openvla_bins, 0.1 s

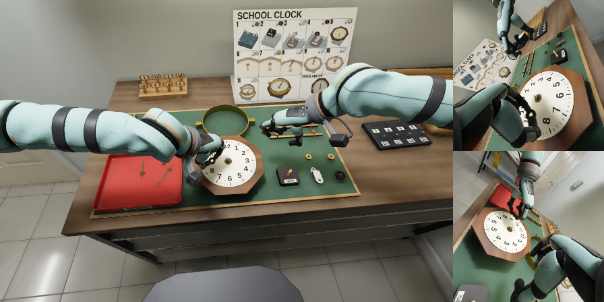R 130 -26 498, -2 58 81, -91 -35 23, 30, tips 13 9 93, 13 67 92, 5 36 62. L -37 26 508, -1 57 82, -69 59 -42, 6, tips 14 -26 90, 15 -50 91, 6 -38 53. Base. Head -5 46. Camera 521, 1 -58 -81

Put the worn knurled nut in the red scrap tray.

127 128 128 128 128 128 61 128 128 128 127 130 129 128 128 128 113 134 124 127 141 147 0 128 128 128 128 128 128 128 128 128 128 128 128 128 128
